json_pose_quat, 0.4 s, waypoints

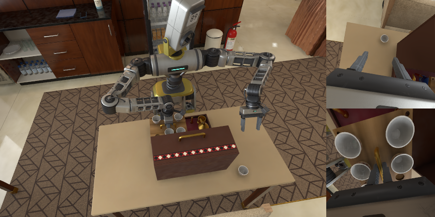R 303 -96 159, 0 0 -100, 100 -7 0, 11. L 474 314 259, 48 -4 -87, -9 -100 0, 70. Base. Camera 950 -186 1105, -64 6 -77, 16 99 -5
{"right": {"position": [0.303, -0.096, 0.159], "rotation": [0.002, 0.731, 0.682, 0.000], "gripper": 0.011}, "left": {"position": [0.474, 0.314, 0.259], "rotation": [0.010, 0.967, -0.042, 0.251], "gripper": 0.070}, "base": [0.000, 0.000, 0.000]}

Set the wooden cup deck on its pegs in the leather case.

{"right": {"position": [0.305, -0.078, 0.153], "rotation": [0.000, 0.713, 0.701, -0.001], "gripper": 0.000}, "left": {"rotation": [0.011, 0.967, -0.042, 0.251]}}
